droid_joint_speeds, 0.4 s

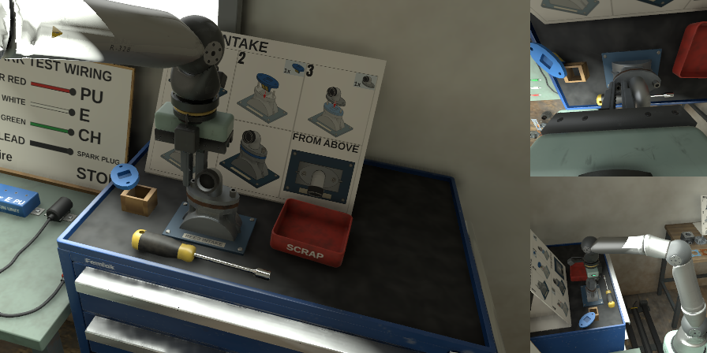R joints 23 14 -9 91 2 75 -33, 461 -241 99, 0 0 -100, 2 -100 0, 9. Torso joints 431. Camera -94 -447 522, 81 13 -57, 23 -97 11

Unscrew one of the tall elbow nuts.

[0.21, 0.00, 0.26, 0.00, -0.07, 0.00, -2.05, 1.00, 0.000]
